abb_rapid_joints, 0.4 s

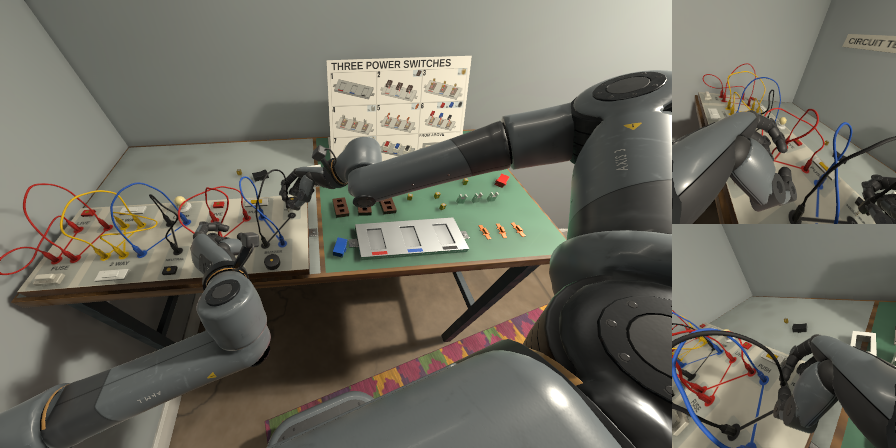R joints 83 73 -103 116 68 -10 91, 575 -62 893, -18 73 -66, 98 9 -17, 0, tips 17 34 107, 25 56 108, 6 45 63, -14 43 57. L joints 33 46 -73 132 -25 -98 156, 499 59 921, 74 -42 -53, -54 -83 -10, 10, tips 17 -28 107, 26 -65 109, 6 -44 75, -13 -40 67. Torso joints 582. Base. Head -20 50. Camera 123 -27 1336, 60 -22 -77, -34 -94 0
T_ROB_R: MoveAbsJ [82.7,72.9,-102.9,116.2,68.0,-9.7,91.2], vmax, fine, tool0;
T_ROB_R: g_MoveTo 0.0;
T_ROB_R: Set_thumb [17.4,34.2,107.4];
T_ROB_R: Set_index [24.8,56.1,108.4];
T_ROB_R: Set_middle [5.6,44.9,63.4];
T_ROB_R: Set_ring [-13.5,42.6,56.5];
T_ROB_L: MoveAbsJ [32.6,45.8,-72.9,131.9,-25.5,-97.5,155.6], vmax, fine, tool0;
T_ROB_L: g_MoveTo 9.7;
T_ROB_L: Set_thumb [17.2,-28.1,107.3];
T_ROB_L: Set_index [25.6,-64.8,108.6];
T_ROB_L: Set_middle [5.6,-43.7,74.6];
T_ROB_L: Set_ring [-13.1,-40.2,66.7];
Set_torso [581.8];
Set_base [0.0,0.0,0.0];
Set_head [-19.9,49.9];

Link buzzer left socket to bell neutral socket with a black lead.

T_ROB_R: MoveAbsJ [83.1,72.1,-104.8,115.0,70.6,-8.3,88.8], vmax, fine, tool0;
T_ROB_R: Set_thumb [18.4,39.2,105.4];
T_ROB_R: Set_index [24.8,50.7,104.9];
T_ROB_R: Set_middle [5.6,44.9,63.3];
T_ROB_R: Set_ring [-13.3,41.8,57.2];
T_ROB_L: g_MoveTo 9.8;
T_ROB_L: Set_thumb [17.1,-27.5,107.2];
T_ROB_L: Set_index [25.5,-64.8,108.7];
T_ROB_L: Set_middle [5.6,-43.7,74.7];
T_ROB_L: Set_ring [-13.2,-40.6,66.7];
